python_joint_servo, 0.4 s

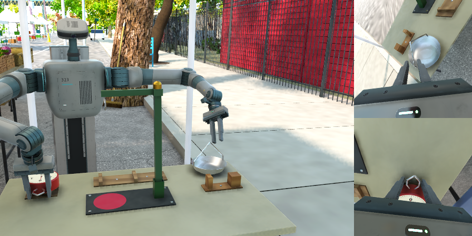R joints 83 34 -95 78 -80 90 -126, 630 -226 33, -29 5 -96, -18 -98 0, 59. L joints 99 95 -109 101 -73 38 -69, 570 596 135, 65 -27 -70, -72 -51 -47, 29. Torso joints 573. Base. Camera 1855 -227 641, -88 41 -26, 42 91 2
right.servo_j([1.453, 0.586, -1.658, 1.353, -1.395, 1.575, -2.204])
right.gripper.move(0.059)
left.servo_j([1.724, 1.660, -1.897, 1.762, -1.283, 0.659, -1.202])
left.gripper.move(0.029)
torso.move(0.573)
base.move(0.000, 0.000, 0.000)

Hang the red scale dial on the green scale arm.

right.servo_j([1.440, 0.587, -1.661, 1.359, -1.403, 1.563, -2.200])
right.gripper.move(0.019)
